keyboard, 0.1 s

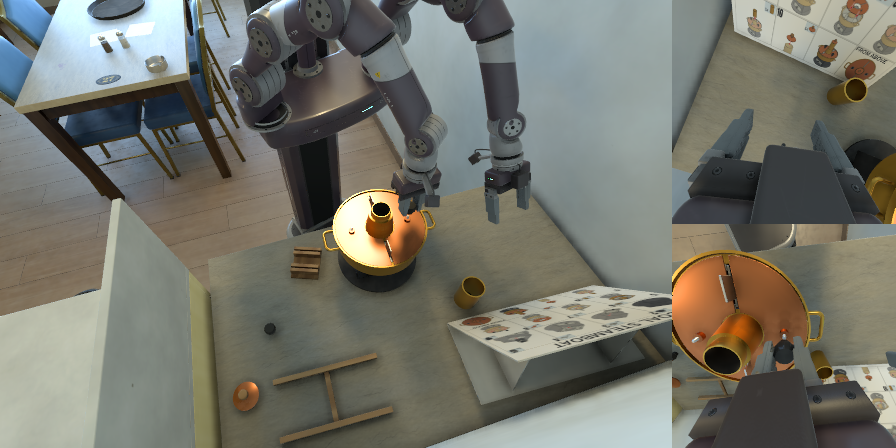R 147 657 488, 0 100 0, 93 0 36, 27. L 402 699 498, 22 87 -45, -90 0 -44, 84. Base. Camera 877, -4 83 56, 100 5 0

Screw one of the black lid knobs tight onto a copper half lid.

R> f2 x10
